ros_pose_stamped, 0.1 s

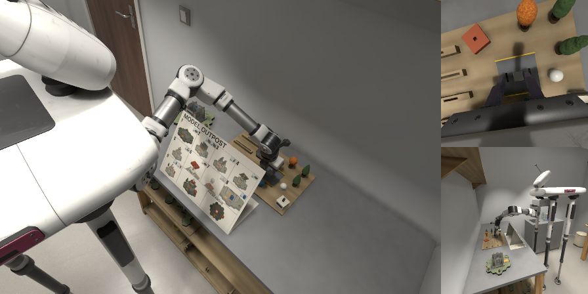R 776 -144 62, 34 1 -94, 5 -100 1, 42. Base. Camera 105 -461 931, 49 46 -74, 74 -67 7
pose: {position: {x: 0.7755, y: -0.1440, z: 0.0620}, orientation: {x: 0.985, y: 0.023, z: 0.173, w: 0.000}}
gripper: {position: 0.0423}
base: {forward: 0.0000, left: 0.0000, turn_left: 0.000}

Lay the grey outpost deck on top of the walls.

pose: {position: {x: 0.7747, y: -0.1513, z: 0.0621}, orientation: {x: 0.985, y: 0.020, z: 0.172, w: 0.000}}
